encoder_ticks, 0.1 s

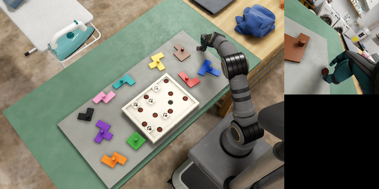R joints 19 40 -18 93 38 14 -28, 527 -293 39, 0 0 -100, 82 -58 0, 18, tips 13 18 104, 13 62 106, 5 36 62. Torso joints 563. Base. Camera 4 559 1323, 36 -29 -89, -66 -75 -3
2262,2505,1838,3105,2479,2203,1727,18,13,18,104,13,62,106,5,36,62,563,0,0,2048

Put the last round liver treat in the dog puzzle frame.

2280,2519,1860,3105,2486,2184,1713,13,13,22,104,13,56,106,5,37,63,563,0,0,2048
